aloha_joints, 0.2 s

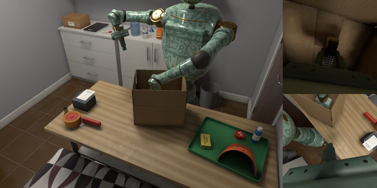R joints 49 82 -32 125 139 -100 -4, 355 -302 351, 10 42 -90, 97 -23 0, 0. L joints 87 4 -126 77 107 -63 129, 438 25 50, 0 1 -100, 59 -81 -1, 33. Torso joints 408. Base. Camera 1260 617 919, -61 -53 -60, -64 77 -2
[1.514, 0.067, -2.197, 1.350, 1.874, -1.093, 2.243, 0.30, 0.861, 1.439, -0.555, 2.189, 2.429, -1.744, -0.072, 0.00, 0.408, 0.000, 0.000, 0.000]

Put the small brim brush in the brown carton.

[1.439, 0.077, -2.167, 1.305, 1.801, -1.091, 2.227, 0.41, 0.862, 1.439, -0.555, 2.189, 2.430, -1.745, -0.072, 0.00, 0.408, 0.000, 0.000, 0.000]
